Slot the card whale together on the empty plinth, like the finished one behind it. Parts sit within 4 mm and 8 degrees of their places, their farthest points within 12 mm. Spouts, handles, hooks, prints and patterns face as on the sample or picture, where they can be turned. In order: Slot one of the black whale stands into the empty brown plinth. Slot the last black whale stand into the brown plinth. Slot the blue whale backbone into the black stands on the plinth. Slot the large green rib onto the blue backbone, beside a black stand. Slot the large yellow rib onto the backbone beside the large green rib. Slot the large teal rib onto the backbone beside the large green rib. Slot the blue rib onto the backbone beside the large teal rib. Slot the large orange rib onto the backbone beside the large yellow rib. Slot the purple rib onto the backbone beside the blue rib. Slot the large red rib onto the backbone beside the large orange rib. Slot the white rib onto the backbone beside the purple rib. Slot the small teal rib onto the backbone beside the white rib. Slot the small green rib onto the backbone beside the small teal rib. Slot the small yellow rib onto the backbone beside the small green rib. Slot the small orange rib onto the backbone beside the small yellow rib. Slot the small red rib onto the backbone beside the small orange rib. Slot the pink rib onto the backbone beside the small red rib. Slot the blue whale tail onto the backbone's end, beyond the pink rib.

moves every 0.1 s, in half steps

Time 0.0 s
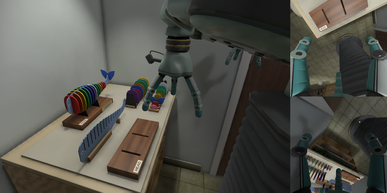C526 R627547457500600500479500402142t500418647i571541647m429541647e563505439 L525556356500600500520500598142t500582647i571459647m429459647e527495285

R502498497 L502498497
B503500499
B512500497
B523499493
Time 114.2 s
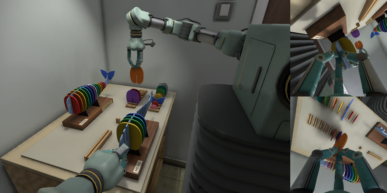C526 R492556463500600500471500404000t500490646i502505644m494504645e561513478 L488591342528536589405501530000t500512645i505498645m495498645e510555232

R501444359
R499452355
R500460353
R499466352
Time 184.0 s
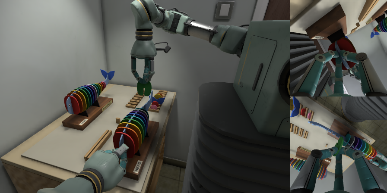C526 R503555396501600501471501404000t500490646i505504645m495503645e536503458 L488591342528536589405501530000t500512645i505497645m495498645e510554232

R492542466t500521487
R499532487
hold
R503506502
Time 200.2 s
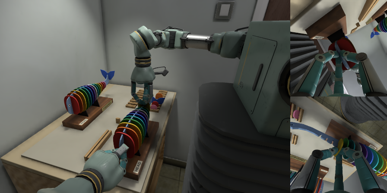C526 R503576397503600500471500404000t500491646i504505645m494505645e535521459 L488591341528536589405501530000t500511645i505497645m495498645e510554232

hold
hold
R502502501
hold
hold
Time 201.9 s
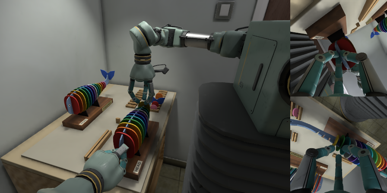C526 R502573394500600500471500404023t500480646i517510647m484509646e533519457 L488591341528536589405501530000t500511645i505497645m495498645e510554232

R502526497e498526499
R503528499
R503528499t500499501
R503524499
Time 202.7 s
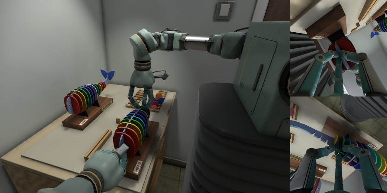C526 R502578393500600500471501404022t500481646i517510647m484510646e533523456 L488591341528536589405501530000t500512645i505497645m495498645e510554232

R504426508
R507406519t500501500
R514410543
R522426568e550460548
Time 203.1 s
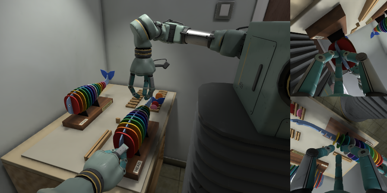C526 R503566395500600500471500404023t500480647i517510647m484510646e535512458 L488591341528536589405501530000t500512645i505497645m495498645e510554232

R531458598
R538484619
R540512633
R541528636
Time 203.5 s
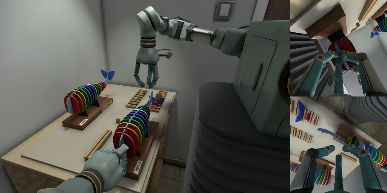C526 R507561409500600500471500404023t500480647i517510647m484510646e548512470 L488591341528536589405501530000t500511645i505497645m495498645e510554232

R540540633
R539548632
R540552631
R538556629
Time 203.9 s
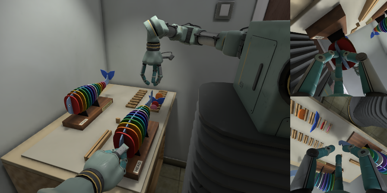C526 R514569433500600500471500404023t500480647i517510647m484510646e566519480 L488591342528536589405501530000t500511645i505497645m495498645e510554232

R539560628
R539562625
R537566624
R536570621
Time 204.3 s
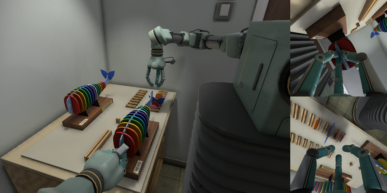C526 R520579454500600499471500404023t500480647i517510647m484510646e583526486 L488591342528536589405501530000t500511645i505497645m495498645e510554232

R535578616
R534582607
R529582589
R522578571
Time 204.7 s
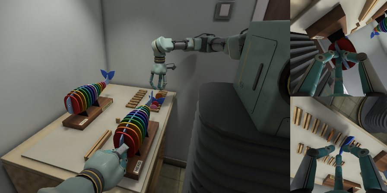C526 R525592472500600499471500404023t500480647i517510647m484510646e594530487 L488591342528536589405501530000t500511645i505497645m495498645e510554232

R516568544
R509556526
R505538511
R503524502
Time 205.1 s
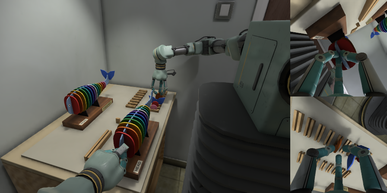C526 R527602478500600500471500404023t500480647i517510647m484510646e596534487 L488591342528536589405501530000t500511645i505497645m495498645e510554232

R501510498
hold
hold
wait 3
R501496496
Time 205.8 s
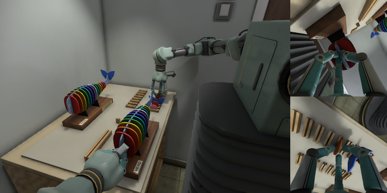C526 R527604478500600500471500404023t500480647i517510647m484510646e596534487 L488591342528536589405501530000t500512645i505497645m495498645e510554232

hold
hold
hold
hold
Rt500505500i496497500m504498500
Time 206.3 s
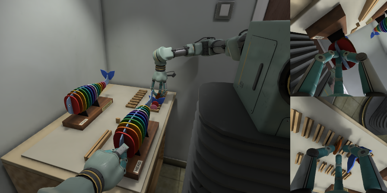C526 R527604477500600500471500404023t500481647i517510647m484510646e596534487 L488591342528536589405501530000t500512645i505497645m495498645e510554232

hold
Rt500506500i496497500m504498500
Rt500505500i496497500m504498500
Rt500505500i496497500m504498500
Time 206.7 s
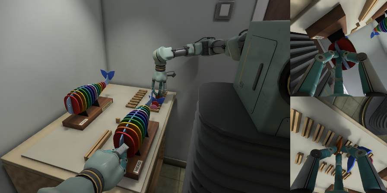C526 R527604477500600500471500404010t500488647i512507647m488507646e596534487 L488591342528536589405501530000t500512645i505497645m495498645e510554232

Rt500506500i495497500m504498500
Rt500501500i495497500m504497500
Rt500500499i495497499m502498500
Ri494496499m499500500
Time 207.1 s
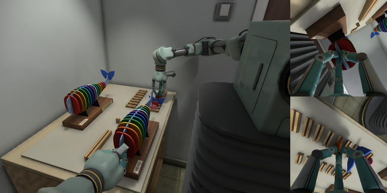C526 R527604477500600500471500404006t500488648i508505648m491506647e596534487 L488591342528536589405501530000t500512645i505497645m495498645e510554232

Rt500512495i489493493m510494494
Rt500521489i481488485m520488485
Rt500527484i475484476m527484477
R501488498i475483477m526484478
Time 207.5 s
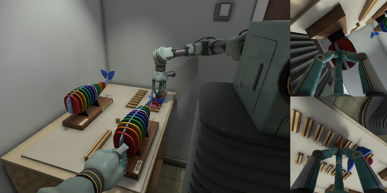C526 R527604477500600500471500404000t500491647i505505646m494505645e596534487 L488591342528536589405501530000t500511645i505497645m495498645e510554232

R501472498t500524485i476483478m525484479
R499446494
R500418490
R496396478
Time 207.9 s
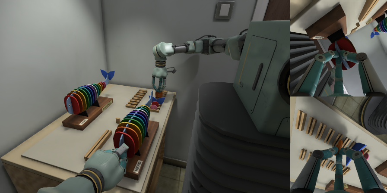C526 R526596477500600500471500404000t500491647i504505646m494505645e596532487 L488591342528536589405501530000t500512645i505497645m495498645e510554232

R491380463i475484478
R485378444
R479384423
R476396407
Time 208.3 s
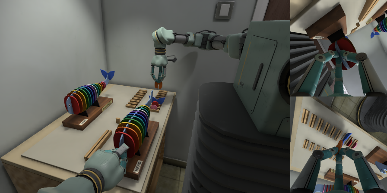C526 R524579470500600500471500404000t500491647i504505646m494505645e593526487 L488591342528536589405501530000t500511645i505497645m495498645e510554232

R472410392
R468424382
R467436374
R465448370
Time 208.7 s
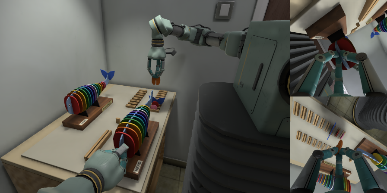C526 R519566452500600500471500404000t500491647i504505646m494505645e580520485 L488591342528536589405501530000t500511645i505497645m495498645e510554232

R464456367
R465464366
R465468363e385468444
R465474363e386474437
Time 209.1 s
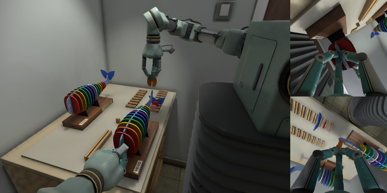C526 R512560428500600500471501404000t500491647i504505646m494505645e563513479 L488591342528536589405501530000t500512645i505497645m495498645e510554232

R465484363
R466498371
R470518383
R477534409
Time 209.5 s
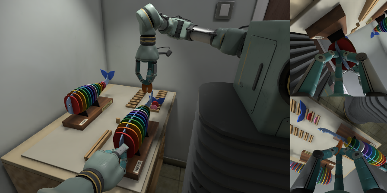C526 R506560408501600501471501404000t500491647i504505646m494505645e545510467 L488591342528536589405501530000t500512645i505497645m495498645e510554232

R487544441
R494540469
R500530490
R501518498
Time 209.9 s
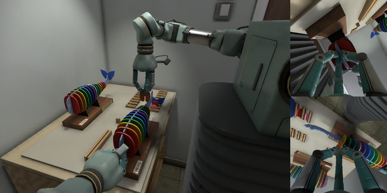C526 R505566402501600500471500404000t500491647i504505646m494505645e539514463 L488591341528536589405501530000t500512645i505497645m495498645e510554232

hold
R502502501499500502500
hold
hold
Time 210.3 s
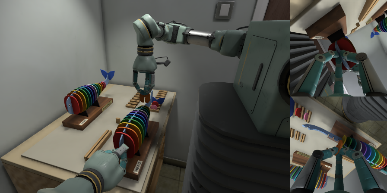C526 R505567402500600500471500404000t500491647i504505646m494505645e539515463 L488591341528536589405501530000t500512645i505497645m495498645e510554232

hold
hold
hold
R505498503
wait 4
R503498499501500498500
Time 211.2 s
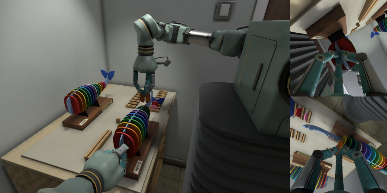C526 R505567402500600500471500404000t500491647i504505646m494505645e540515463 L488591341528536589405501530000t500511645i505497645m495498645e510554232

R503500499504498498500
R503504499505498496500
R503508499
R502512501
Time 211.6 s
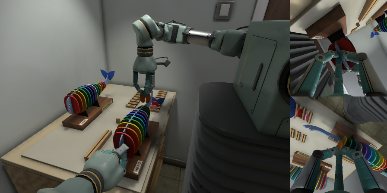C526 R505568402502600502472502404000t500491647i504505646m494505645e539515462 L488591341528536589405501530000t500511645i505497645m495498645e510554232

R502512501
R503512502e497526498
R504512501e498520499
R504512501e501522503
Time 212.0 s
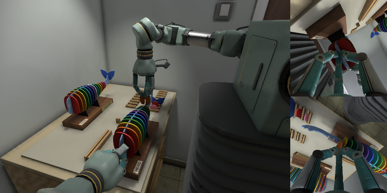C526 R505570402502600502472503404000t500491647i504505646m494505645e538517462 L488591341528536589405501530000t500511645i505497645m495498645e510553232

R503512499
R502510501
R502514501
R502514501
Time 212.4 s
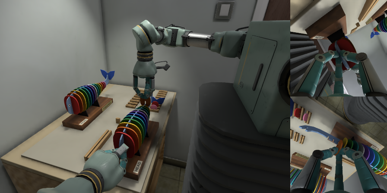C526 R505572402502600502472503404000t500491647i504505646m494505645e538519462 L488591342528536589405501530000t500512645i505497645m495498645e510554232

R503516499
R504516501
R504516501
R503514502
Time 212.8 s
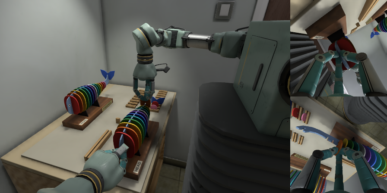C526 R505574402502600502472503404000t500491647i504505646m494505645e538521462 L488591342528536589405501530000t500512645i505497645m495498645e510554232

R502514501
R502514501
R502516501
R503516502
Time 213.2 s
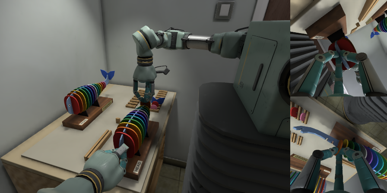C526 R505576402502600502472502404000t500491647i504505646m494505645e538523462 L488591342528536589405501530000t500512645i505497645m495498645e510554232

R503516502
R504512501
hold
R502504501
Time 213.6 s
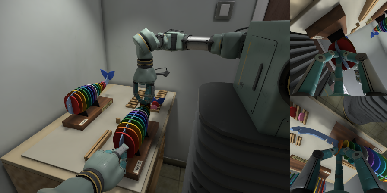C526 R505578402502600502472502404000t500491647i504505646m494505645e538524462 L488591342528536589405501530000t500512645i505497645m495498645e510554232

hold
R502502501
hold
Rt500518489i481487484m519488485
Rt500506497i493495496m507496496
R502498501t500499500i501500500m499500500
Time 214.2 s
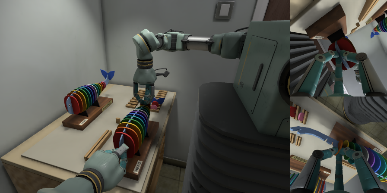C526 R505579402502600502472502404000t500491647i505505646m494505645e538524462 L488591342528536589405501530000t500512645i505497645m495498645e510554232

Rt500498500i502501500m498501500
R503494499t500497500i503502500m498501500
R503488499499500502500t500497500i503502500m497502500
R503478495t500491499i511505500m493503500
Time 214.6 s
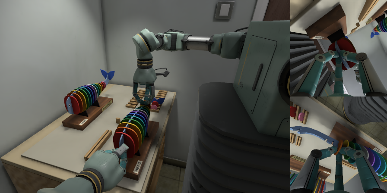C526 R505578402502600502472502404007t500487647i507507646m491507645e538524462 L488591342528536589405501530000t500511645i505497645m495498645e510554232

R501472491t500493500m493503501
R498472484496502502500i508502501m494502501
R496480481t500499500
R496488481
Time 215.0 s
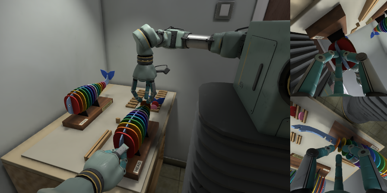C526 R505575400501600501471501404023t500480647i517510646m484509646e537521461 L488591341528536589405501530000t500512645i505497645m495498645e510554232

R497502486499500502500m499500500
R500514493m499500500
R502524497
R503526499
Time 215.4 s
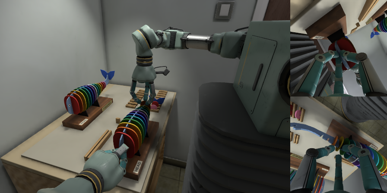C526 R504576398500600500471500404023t500481646i517510647m483510646e536522460 L488591341528536589405501530000t500512645i505497645m495498645e510554232

R503526499
R502524501
hold
R502506501e502518501
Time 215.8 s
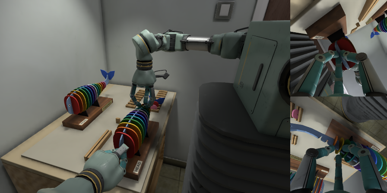C526 R504579398500600500471500404023t500480646i517510647m483510646e536525460 L488591341528536589405501530000t500512645i505497645m495498645e510554232

R503480499
R503454502
R505420511
R510404524
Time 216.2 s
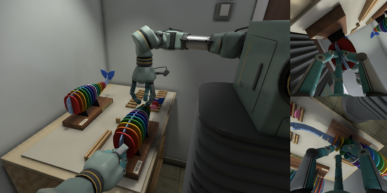C526 R504574398500600500471500404024t500480647i517510647m483510646e536521460 L488591341528536589405501530000t500511645i505497645m495498645e510554232

R517408553
R526430580e562458554
R532462611e582490568
R536490628e598516576
